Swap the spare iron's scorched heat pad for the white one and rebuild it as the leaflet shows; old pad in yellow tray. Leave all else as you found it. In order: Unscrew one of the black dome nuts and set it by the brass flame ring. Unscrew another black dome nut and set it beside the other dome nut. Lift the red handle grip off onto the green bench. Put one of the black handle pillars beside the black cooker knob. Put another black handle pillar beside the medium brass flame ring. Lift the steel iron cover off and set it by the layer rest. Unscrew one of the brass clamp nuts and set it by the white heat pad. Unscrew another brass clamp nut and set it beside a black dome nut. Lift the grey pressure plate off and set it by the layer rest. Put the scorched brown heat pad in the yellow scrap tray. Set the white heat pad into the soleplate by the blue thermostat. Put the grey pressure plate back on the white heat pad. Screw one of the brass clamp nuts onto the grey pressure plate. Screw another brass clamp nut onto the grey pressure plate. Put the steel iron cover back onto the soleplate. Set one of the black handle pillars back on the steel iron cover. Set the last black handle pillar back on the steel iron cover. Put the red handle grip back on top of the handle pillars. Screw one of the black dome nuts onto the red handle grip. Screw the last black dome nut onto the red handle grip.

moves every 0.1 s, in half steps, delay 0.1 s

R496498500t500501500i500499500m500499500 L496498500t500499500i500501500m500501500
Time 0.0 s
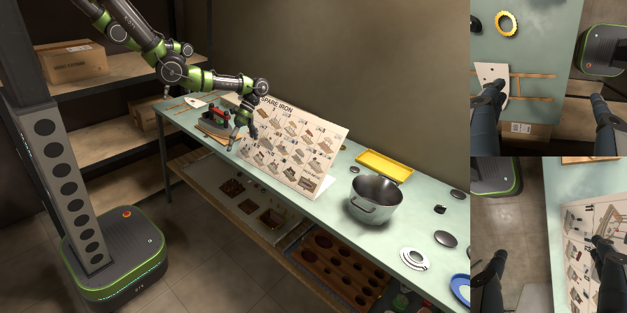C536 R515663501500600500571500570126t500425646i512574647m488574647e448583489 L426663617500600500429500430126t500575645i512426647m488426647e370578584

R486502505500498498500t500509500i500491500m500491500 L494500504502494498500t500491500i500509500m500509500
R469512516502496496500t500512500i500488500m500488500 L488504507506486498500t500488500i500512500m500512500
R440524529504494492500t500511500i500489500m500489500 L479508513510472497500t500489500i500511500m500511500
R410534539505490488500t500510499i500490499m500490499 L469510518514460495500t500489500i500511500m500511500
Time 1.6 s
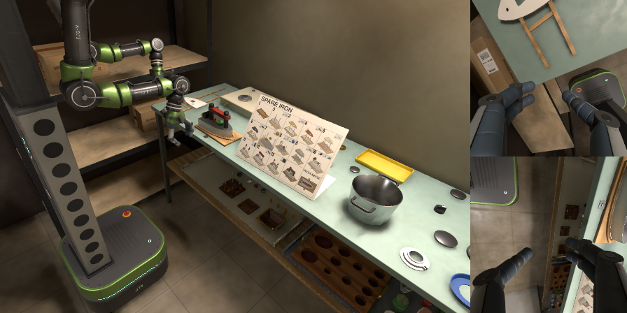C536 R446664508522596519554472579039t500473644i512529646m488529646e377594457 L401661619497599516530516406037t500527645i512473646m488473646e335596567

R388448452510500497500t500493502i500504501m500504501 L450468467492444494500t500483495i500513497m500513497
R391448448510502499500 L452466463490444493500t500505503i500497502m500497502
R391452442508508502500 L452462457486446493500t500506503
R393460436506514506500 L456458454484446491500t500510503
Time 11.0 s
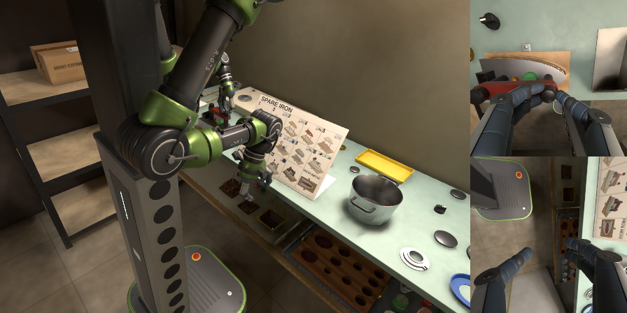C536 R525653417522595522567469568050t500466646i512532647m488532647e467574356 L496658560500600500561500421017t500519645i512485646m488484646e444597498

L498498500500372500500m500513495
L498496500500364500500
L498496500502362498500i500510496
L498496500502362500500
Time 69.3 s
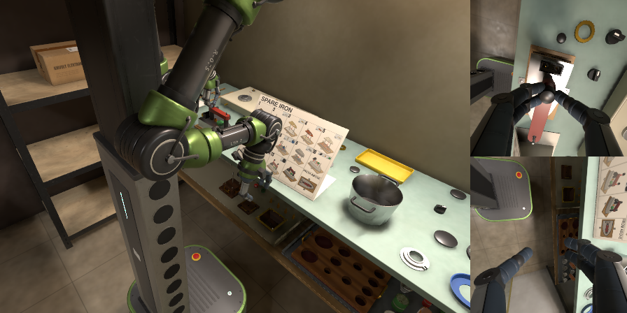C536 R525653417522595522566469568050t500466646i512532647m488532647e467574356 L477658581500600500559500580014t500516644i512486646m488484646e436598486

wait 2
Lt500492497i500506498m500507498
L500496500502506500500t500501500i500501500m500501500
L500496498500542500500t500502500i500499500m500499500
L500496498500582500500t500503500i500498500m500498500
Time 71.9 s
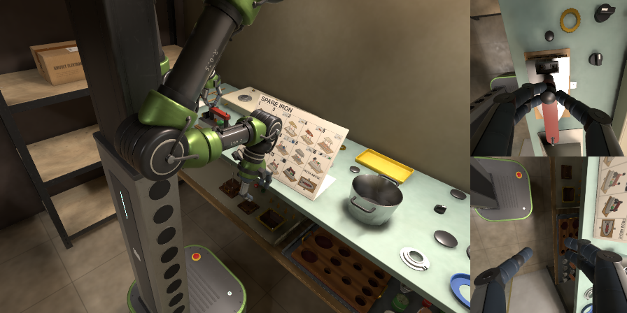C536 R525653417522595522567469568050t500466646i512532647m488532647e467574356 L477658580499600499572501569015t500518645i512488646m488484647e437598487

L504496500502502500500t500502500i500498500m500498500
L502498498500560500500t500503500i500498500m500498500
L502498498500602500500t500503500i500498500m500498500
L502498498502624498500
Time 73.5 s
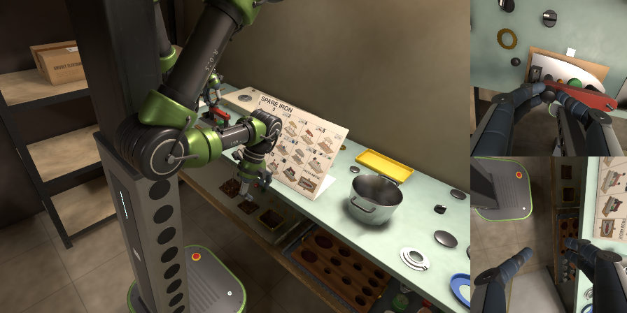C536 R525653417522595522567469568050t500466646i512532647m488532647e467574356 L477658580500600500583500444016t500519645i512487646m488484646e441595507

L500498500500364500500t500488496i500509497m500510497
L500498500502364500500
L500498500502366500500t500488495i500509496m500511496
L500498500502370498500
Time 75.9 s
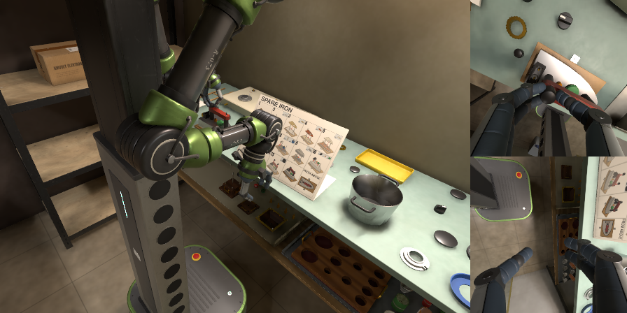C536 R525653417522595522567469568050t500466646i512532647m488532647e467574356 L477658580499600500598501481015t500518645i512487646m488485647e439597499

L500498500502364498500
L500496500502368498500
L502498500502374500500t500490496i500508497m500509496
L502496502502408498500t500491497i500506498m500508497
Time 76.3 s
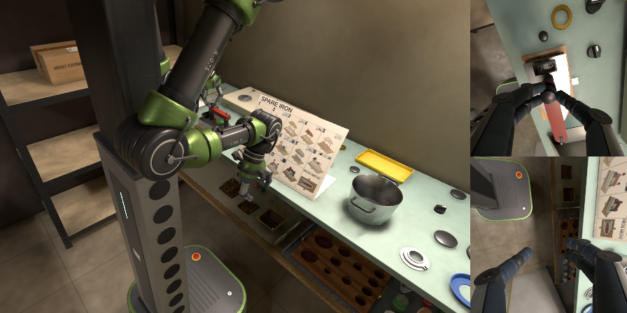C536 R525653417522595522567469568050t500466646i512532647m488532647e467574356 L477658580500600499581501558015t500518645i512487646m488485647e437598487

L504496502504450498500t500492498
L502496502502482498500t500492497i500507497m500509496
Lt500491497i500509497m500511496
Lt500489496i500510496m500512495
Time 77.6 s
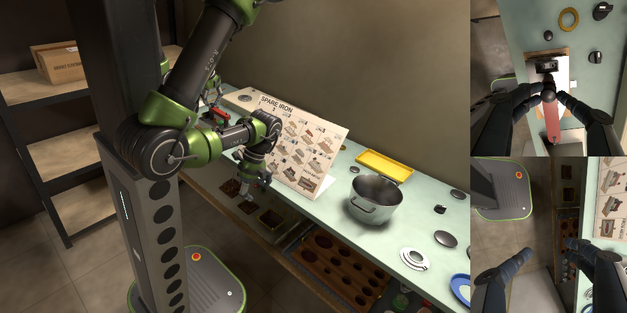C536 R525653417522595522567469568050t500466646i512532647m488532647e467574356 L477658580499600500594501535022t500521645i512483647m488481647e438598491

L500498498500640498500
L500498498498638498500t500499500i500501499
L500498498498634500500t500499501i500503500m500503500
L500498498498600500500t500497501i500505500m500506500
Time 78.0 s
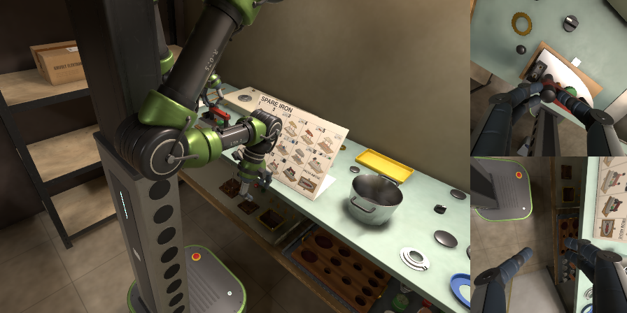C536 R525653417522595522567469568050t500466646i512532647m488532647e467574356 L477658580500600501589501454021t500521645i512483646m488481647e441596504

Lt500501501i500500501
L500498498498518500500t500502500i500499500m500506500
L500498498500500500500t500495498i500504498m500503498
L500500498500462500500t500489496i500509497m500507497
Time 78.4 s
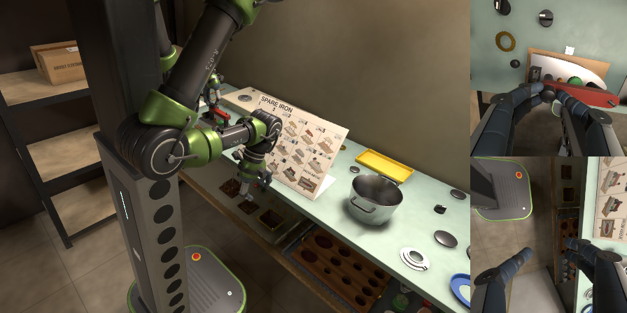C536 R525653417522595522566469568050t500466646i512532647m488532647e467574356 L477658580500600500575500434019t500520645i512484647m488485648e442594508

L500500498500418500500t500484494i500512495m500511495
L500498500500382500500t500490496i500508497m500509496
L500498500500368500500t500491497
L500498500502364498500
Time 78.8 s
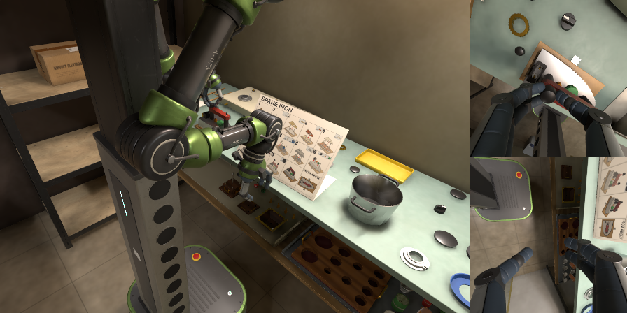C536 R525653417522595522567469568050t500466646i512532647m488532647e467574356 L477658580499600499599501487015t500518645i512486646m488485646e439597499

L500498500502364498500t500490497i500508498m500509497
L500498500502366498500t500489496i500509497
L500498500502372500500t500488496m500510497
L500498500502400498500t500494498i500504498m500505498
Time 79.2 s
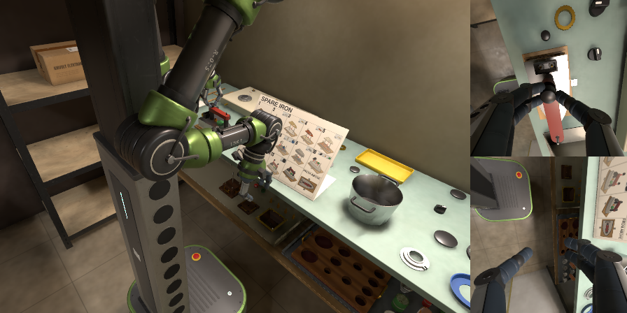C536 R525653417522595522567469568050t500466646i512532647m488532647e467574356 L477658580499600499578501563015t500518645i512486646m488485646e437598488

L502498500502442498500t500501500i500499500m500499500
L502498500502502498500t500502500i500498500m500498500
L500498498500560500500t500503500i500498500m500498500
L500498498500602502500
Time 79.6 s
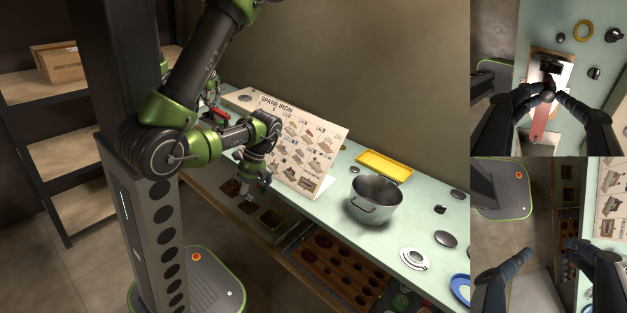C536 R525653417522595522566469568050t500466646i512532647m488532647e467574356 L477658580500600500570500571020t500520645i512483647m488483647e437598486

L502500498500626500500
L502500500500636498500
L500498500500638498500
L500498500500638498500t500499500
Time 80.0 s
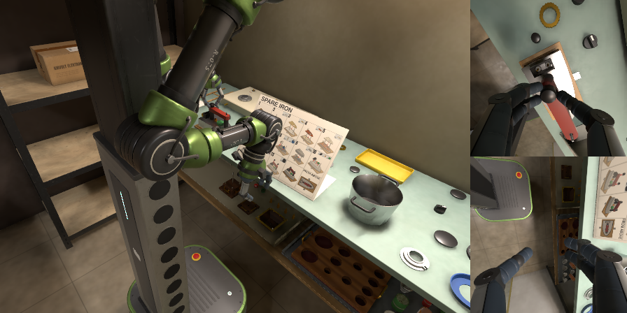C536 R525653417522595522567469568050t500466646i512532647m488532647e467574356 L477658580499600501600501501022t500521645i512482646m488482647e439597496

L500498498498638500500i500498500m500498500
L500498498498618500500t500497501i500505500m500505500
L500496498498574500500t500501501
L500498498i500505500
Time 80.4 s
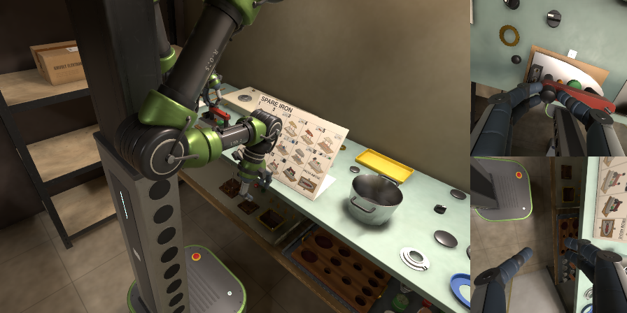C536 R525653417522595522567469568050t500466646i512532647m488532647e467574356 L477658580500600500577500436019t500520646i512484647m488484647e442595508

Lt500498499i500501499m500502499
L500500498500478500500t500492498i500505498m500505498
L500500498500434500500t500487495i500508496m500509496
L500498498500394500500t500486495i500510496m500511495
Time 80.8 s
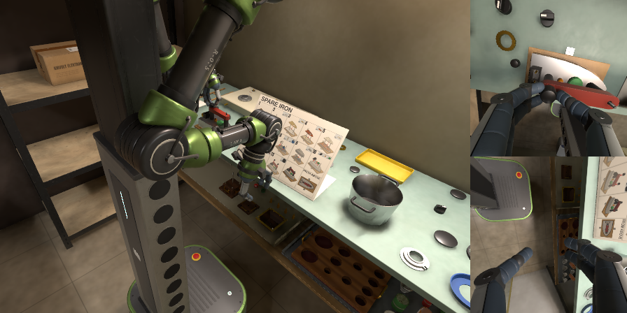C536 R525653417522595522567469568050t500466646i512532647m488532647e467574356 L477658580500600500583500444016t500518645i512486646m488485647e441595506

L500498500500370500500
L500496500500364500500t500489496m500510496
L500496500502362498500t500488495m500511496
L500498500502366498500
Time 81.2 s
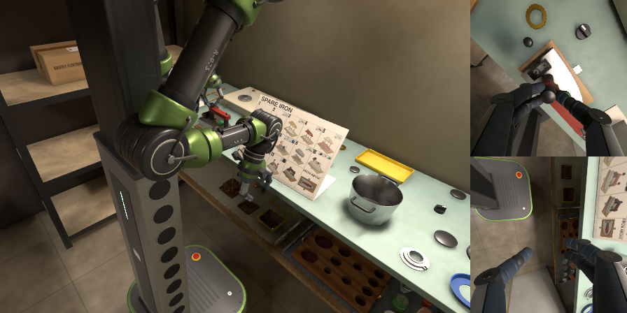C536 R525653417522595522567469568050t500466646i512532647m488532647e467574356 L477658580499600499598501520015t500518645i512486646m488486646e438598494

L500498500502370498500
L500496500502386500500t500492497i500506498m500507498
L502496500502424500500t500498500i500501500m500502500
L502496500502476500500t500501500i500499500m500499500
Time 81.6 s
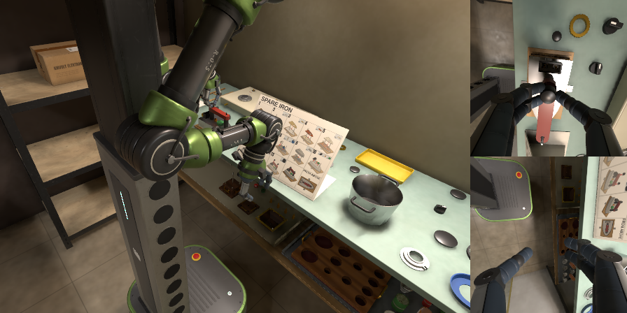C536 R525653417522595522567469568050t500466646i512532647m488532647e467574356 L477658580500600499566501575015t500518644i512486646m488485646e437598487

L500498498502538500500t500503500i500498500m500498500
L500500498500588500500
L500500498500618500500
L502498500500632498500
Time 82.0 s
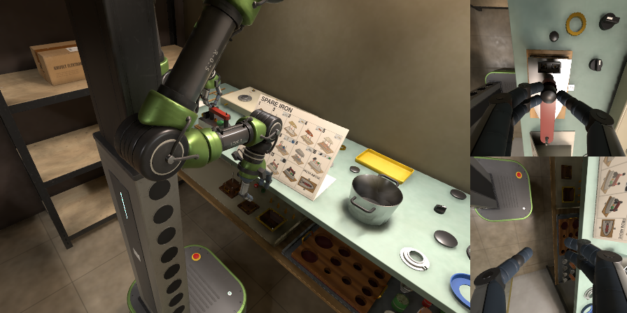C536 R525653417522595522566469568050t500466646i512532647m488532647e467574356 L477658580499600500587501549021t500521645i512484646m488483647e437598489

L502498498500638498500
L502498500500640498500
L500498498498638498500t500498500
L500498498498630498500t500498501i500504500m500501500
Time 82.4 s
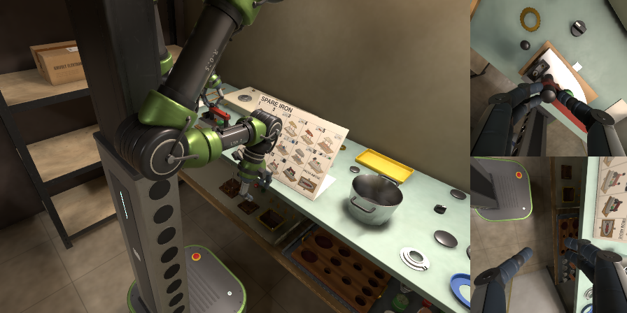C536 R525653417522595522567469568050t500466646i512532647m488532647e467574356 L477658580500600501595501469021t500521645i512483646m488483647e440596501

L500498498498590500500t500497501
L500498498498546500500t500499500i500502499m500503499
Lt500495498i500504498m500506498
L500498498500494500500t500493496i500506497m500508497
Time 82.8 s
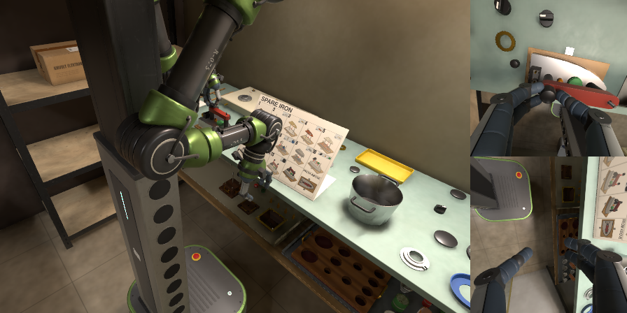C536 R525653417522595522567469568050t500466646i512532647m488532647e467574356 L477658580501600500575500434018t500519645i512484646m488484647e442594508

L500498498500454500500t500493497
L500498500500410500500t500493498i500507498m500508498
L500496500500378500500t500493498
L500496500500366500500m500508498
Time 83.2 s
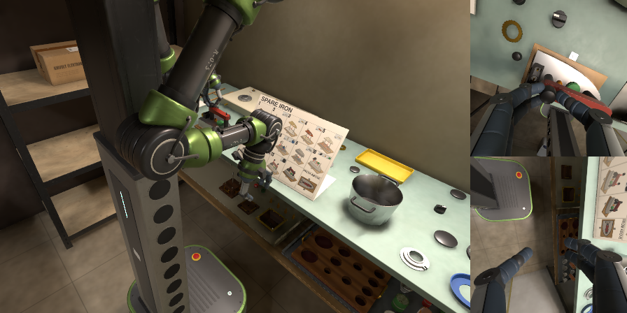C536 R525653417522595522567469568050t500466646i512532647m488532647e467574356 L477658580500600500596500471016t500518644i512486646m488485646e440596502

L500498498502364500500
L500498500502364500500
L500498500502368498500t500491497i500507498m500508497
L500498500502374498500t500489496i500508497m500510496
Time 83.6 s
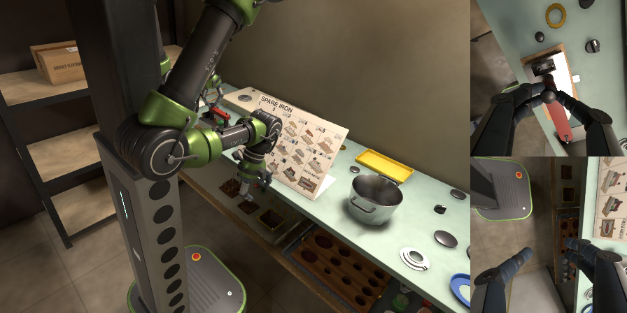C536 R525653417522595522567469568050t500466646i512532647m488532647e467574356 L477658580499600499587501550015t500518644i512486646m488485647e437598489

L502496500502408498500t500492497i500505498m500507497
L502496500502450498500i500505498
hold
Lt500491497i500507498m500509497
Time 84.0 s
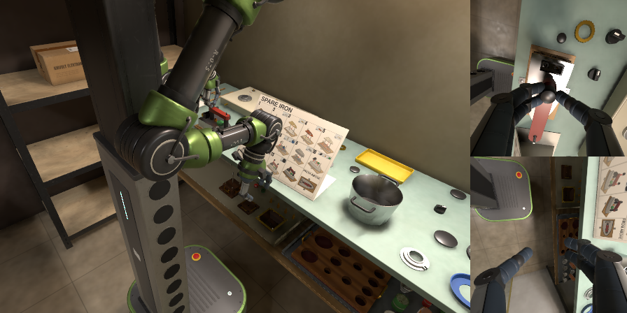C536 R525653417522595522566469568050t500466646i512532647m488532647e467574356 L477658580500600500560500580016t500518644i512486646m488485646e436598485

Lt500493498i500506498m500508497
hold
Lt500492498
Lt500491497i500508498m500510497
Lt500489496i500509497m500511496
Lt500493497i500506498m500508497
Lt500497499i500502499m500503499
Lt500501500i500499500m500499500
L500498498500532500500t500502500i500498500m500498500
L500500498500574500500t500503500i500498500m500498500
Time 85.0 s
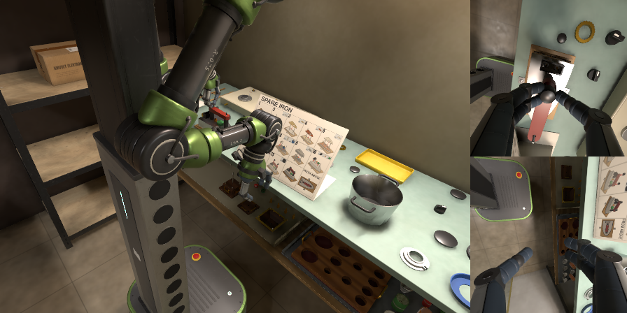C536 R525653417522595522567469568050t500466646i512532647m488532647e467574356 L477658580500600500560500580018t500519645i512484647m488484647e436598486

L500500498500610500500
L500500498500628500500
L502498498500636498500
L500498500500638498500t500499500
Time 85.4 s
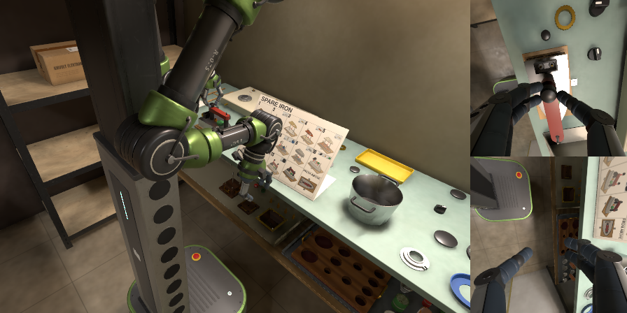C536 R525653417522595522567469568050t500466646i512532647m488532647e467574356 L477658580499600500596501528022t500521645i512482647m488482647e438598493

L500498500500638498500t500498500
L500498498500638500500t500501501i500501500m500501500
L500498498498610500500t500499501i500505500m500506500
L500498496498564500500t500501501
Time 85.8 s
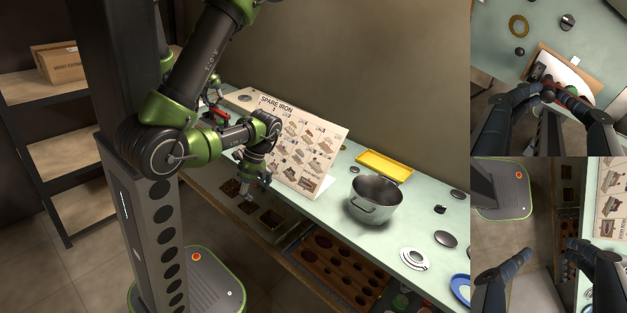C536 R525653417522595522567469568050t500466646i512532647m488532647e467574356 L477658580500600501586500448022t500521645i512482647m488482647e441595506

Lt500501500i500506500m500501500
Lt500497499i500503499m500503499
L500500498500470500500t500491497i500506497m500507497
L502500500500424500500t500486495i500510495m500511495
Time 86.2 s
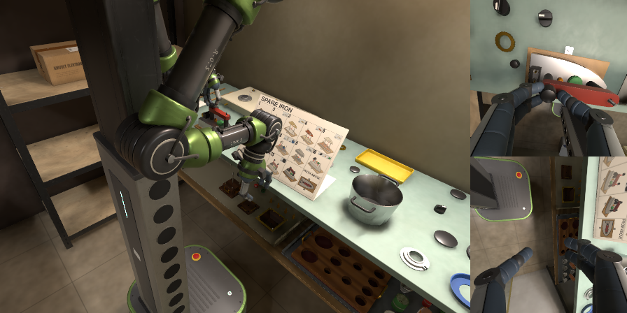C536 R525653417522595522566469568050t500466646i512532647m488532647e467574356 L477658580500600500575500434019t500520645i512485647m488485647e442595508

L502500498500386500500t500487495i500511495m500512495
L500498498500368500500
L500498498500364500500
L500498500502362500500
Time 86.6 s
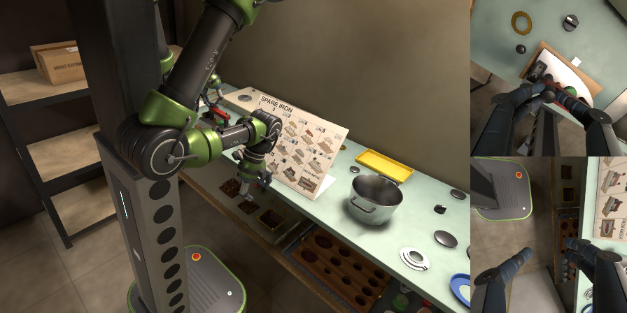C536 R525653417522595522567469568050t500466646i512532647m488532647e467574356 L477658580500600499600500493015t500518644i512486646m488486646e439597496

L500498500502366500500
L500498500502370500500
L500496500504392498500t500493498i500505498m500506498
L500498500504432498500t500499500i500501500m500501500
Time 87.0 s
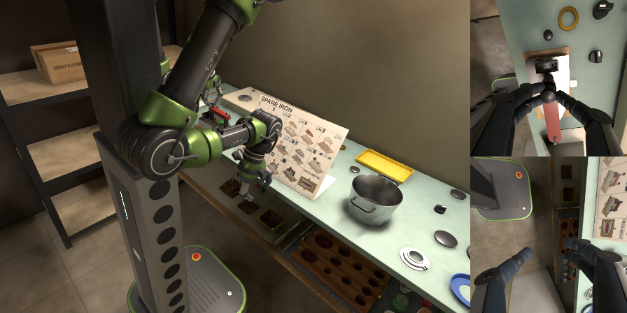C536 R525653417522595522567469568050t500466646i512532647m488532647e467574356 L477658580499600499580501560015t500518644i512486646m488486646e437598488

L500498500504488500500t500501500i500499500m500499500
L500498498500550500500t500503500i500498500m500498500
L500500498500596502500
L500500500500624500500
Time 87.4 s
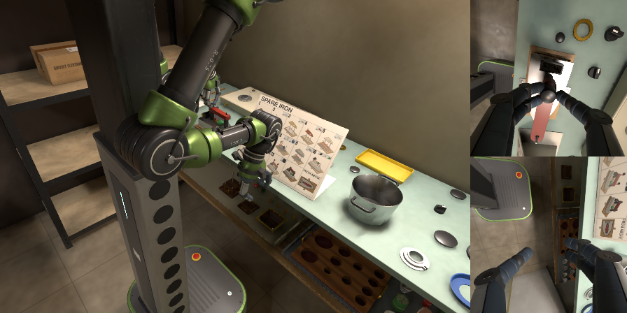C536 R525653417522595522566469568050t500466646i512532647m488532647e467574356 L477658580500600500573500568019t500521645i512484646m488484647e437598487

L502500500500634498500m500499500
L502498500500638498500
L502496500500638498500t500498500
L500496498500638498500t500497500
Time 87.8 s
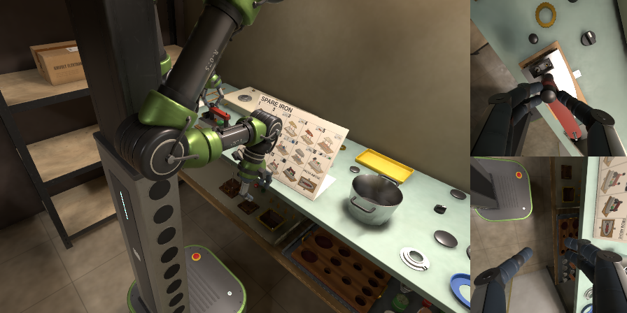C536 R525653417522595522567469568050t500466646i512532647m488532647e467574356 L477658580499600500600501506021t500521645i512483646m488483647e439597495

L500498498498624500500t500497501i500505500
L500498498498582500500t500501501i500501500m500501500
Lt500496499i500504499m500505499
Lt500492496i500507497m500508497
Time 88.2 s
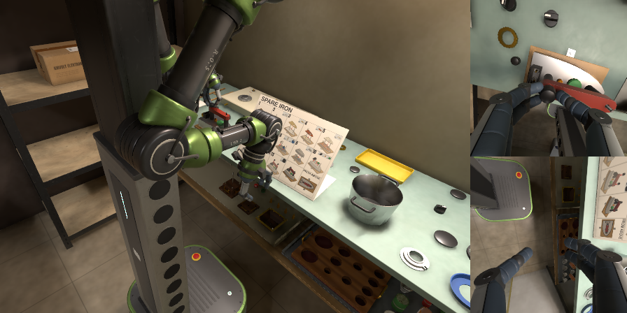C536 R525653417522595522567469568050t500466646i512532647m488532647e467574356 L477658580500600500578500437019t500519646i512484647m488483647e442595507

L500498498500486500500m500508497
L500498498500444500500t500494497
L500498500500402500500t500493498i500507498m500508498
L500496500500374500500
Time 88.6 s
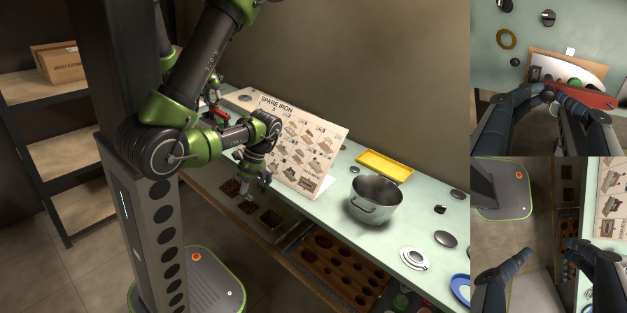C536 R525653417522595522567469568050t500466646i512532647m488532647e467574356 L477658580500600500582500442016t500518644i512485646m488485646e442595507

L500496498500366500500
L500498498502364500500
L500498500502366500500t500492497
L500498500502368500500t500490497i500507498m500509497
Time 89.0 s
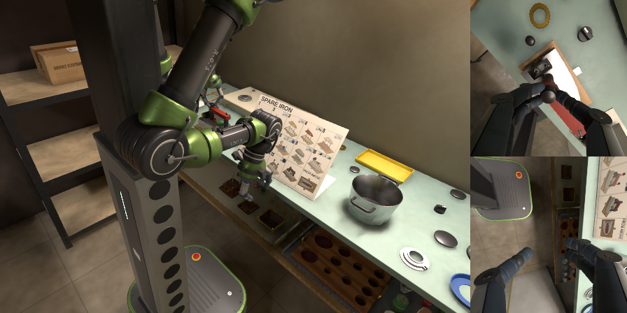C536 R525653417522595522567469568050t500466646i512532647m488532647e467574356 L477658580499600499599501516016t500518645i512486646m488485646e438597494

L500498500502380498500t500492497i500506498m500507497
L500498500504416498500t500497499i500502499m500502499
L502498500502464498500t500501500i500499500m500499500
L500498498502528500500t500503500i500498500m500498500
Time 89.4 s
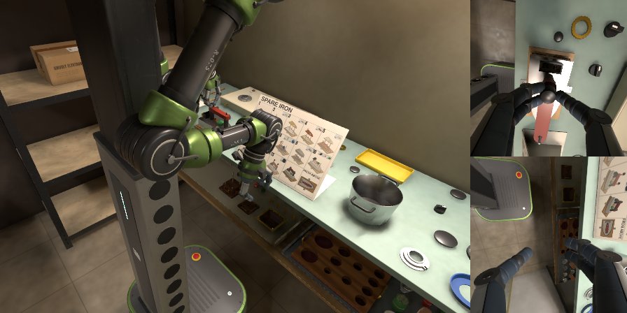C536 R525653417522595522567469568050t500466646i512532647m488532647e467574356 L477658580500600500562500579016t500518645i512485646m488485647e436598486

L500498498500578500500i500498500m500498500
L500498498500614500500
L502500498500630500500
L502498500500636498500
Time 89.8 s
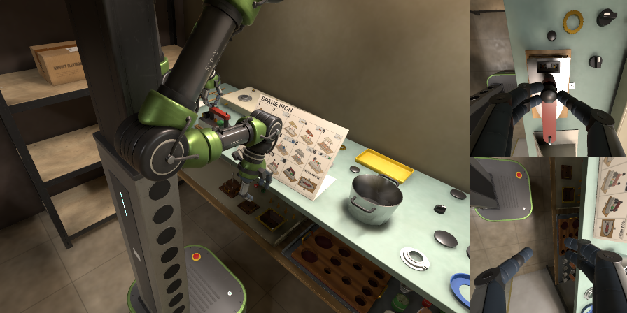C536 R525653417522595522566469568050t500466646i512532647m488532647e467574356 L477658580499600500585501552021t500522645i512483646m488483647e437598488

L502498500500638498500
L500498500498638498500t500498500
L500498498498636500500t500500501i500502500m500503500
L500498498498600500500t500497501i500505500m500505500
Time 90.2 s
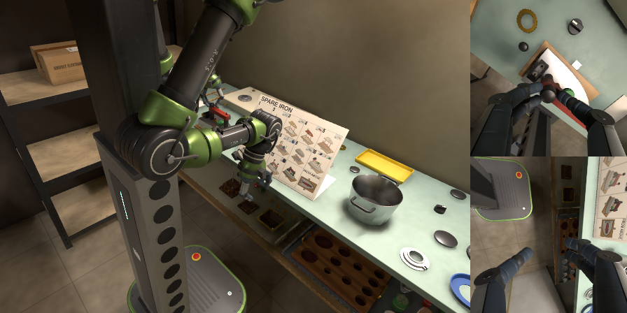C536 R525653417522595522567469568050t500466646i512532647m488532647e467574356 L477658580500600501596500473022t500521645i512482646m488482647e440596501

L500498498498556500500t500497501
L500498498t500496500i500499500m500500499
L500498498500500500500t500499499i500502499m500502499
L500498498500460500500t500494498i500506498m500506498
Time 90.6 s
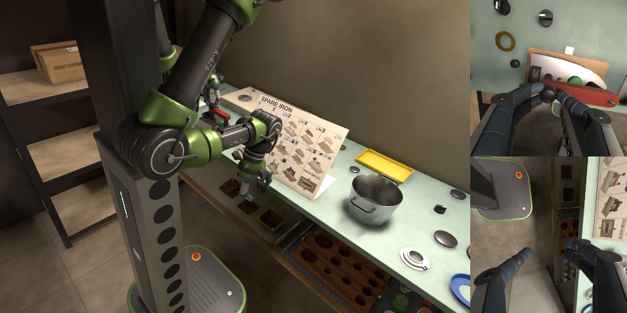C536 R525653417522595522566469568050t500466646i512532647m488532647e467574356 L477658580500600500575500433018t500519646i512483647m488484647e442594508

L500498500500416500500t500489495i500511496m500511496
L500498500500382500500t500486495i500512496m500513496
L500498500500368500500t500490496i500508497m500509497
L500498500502364500500t500491497m500508498
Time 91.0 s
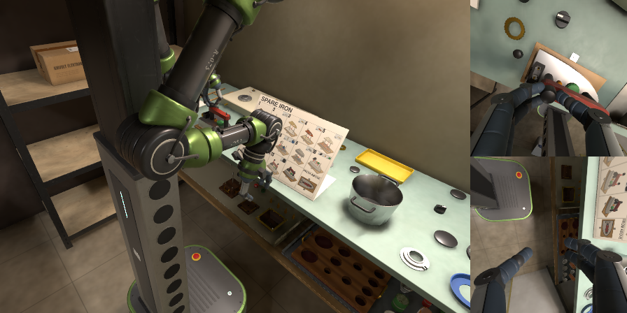C536 R525653417522595522567469568050t500466646i512532647m488532647e467574356 L477658580500600500594500467015t500518645i512486646m488486646e440596502

L500498500502364500500i500507498
L500498500502366500500m500508497
L500498500502372498500
L500496500504400498500t500489496i500509497m500509496
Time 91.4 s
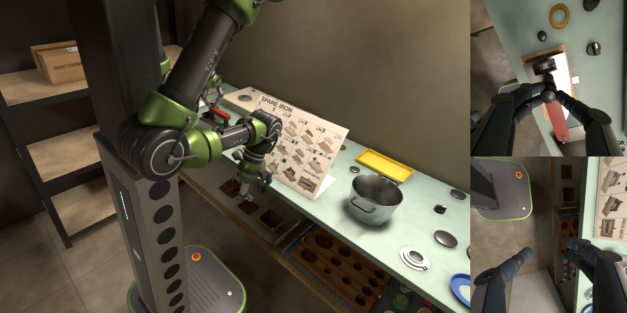C536 R525653417522595522567469568050t500466646i512532647m488532647e467574356 L477658580499600499583501555015t500518645i512486647m488486647e437598488

L502496500504442498500t500490496i500507497m500508497
Lt500491497
hold
hold
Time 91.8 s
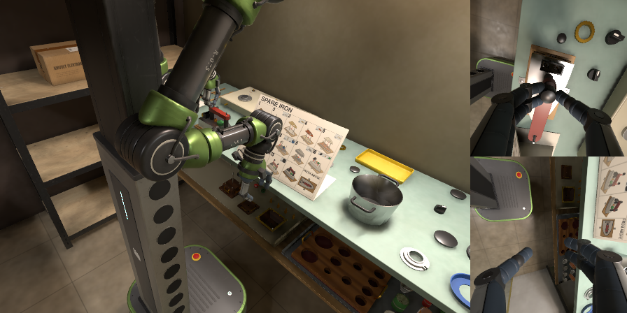C536 R525653417522595522566469568050t500466646i512532647m488532647e467574356 L477658580500600500559500580015t500518645i512485646m488486647e436598485

Lt500492497m500508497
L500498500500500500500t500496499i500503499m500504499
L500498500500506500500t500501500i500499500m500499500
L500498498500542500500t500502500i500498500m500498500
L500498498500582500500t500503500i500497500m500497500
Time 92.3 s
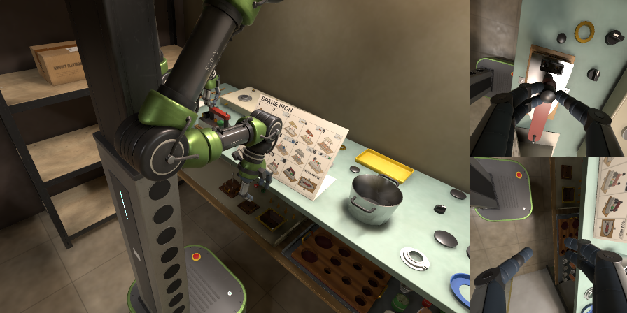C536 R525653417522595522567469568050t500466646i512532647m488532647e467574356 L477658580500600500565500576018t500519645i512484647m488484647e436598486

L500500498500614500500
L500500498500630500500
L500500500500636498500t500501500
L500498500498638498500t500499500
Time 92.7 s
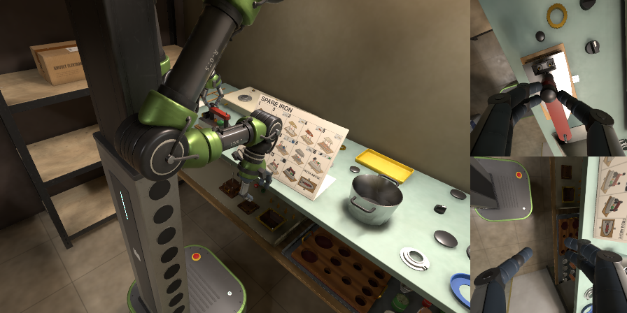C536 R525653417522595522567469568050t500466646i512532647m488532647e467574356 L477658580499600501599501514022t500521645i512482647m488482647e438598494

L500498498498638500500i500498500m500498500
L500498498498636500500t500498500i500503500m500503500
L500498498498600500500t500496500i500505500m500506500
L500498498498554500500t500496500
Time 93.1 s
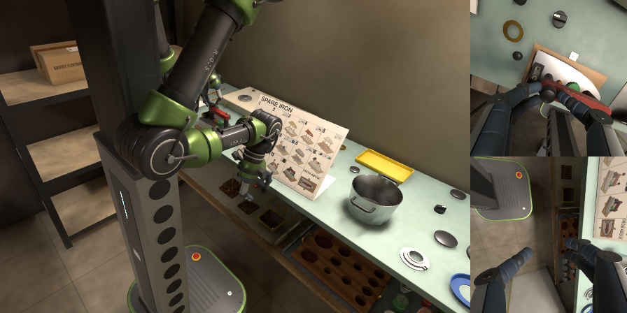C536 R525653417522595522567469568050t500466646i512532647m488532647e467574356 L477658580500600500580500440020t500520645i512483647m488483647e442595507

Lt500496501i500506500m500501500
L500498498500500500500t500497499i500503499m500504498
L500498498500462500500t500492497i500507497m500508497
L500500500500418500500t500490495i500509496m500510496
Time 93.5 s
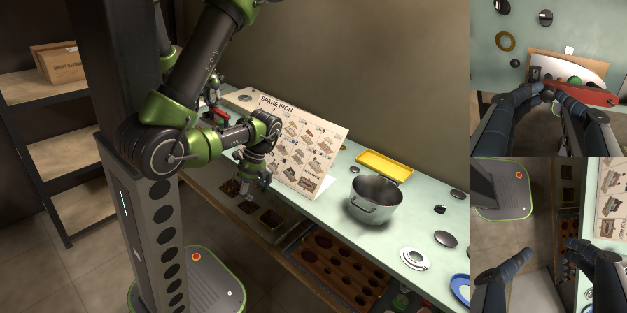C536 R525653417522595522567469568050t500466646i512532647m488532647e467574356 L477658580500600500579500438016t500518646i512484647m488484647e442595508

L500498500500382500500t500491496i500507496
L500498498500368500500t500491496i500508497m500510496
L500498498502364500500m500509497
L500498498502364500500t500489496i500509497m500510496
